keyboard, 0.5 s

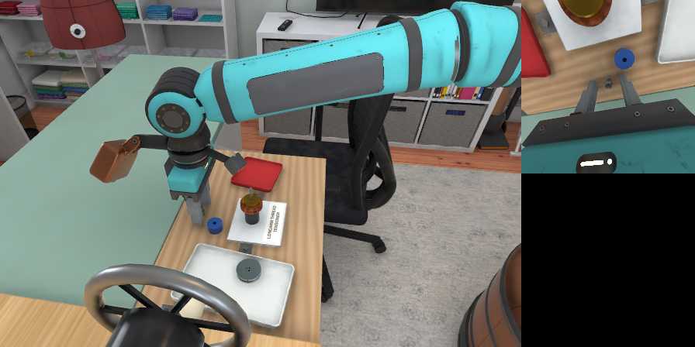R -122 475 455, 1 100 0, -16 0 -99, 41. Camera 1242, -1 65 76, 100 2 0

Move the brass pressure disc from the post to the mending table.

> d8 r73 s2
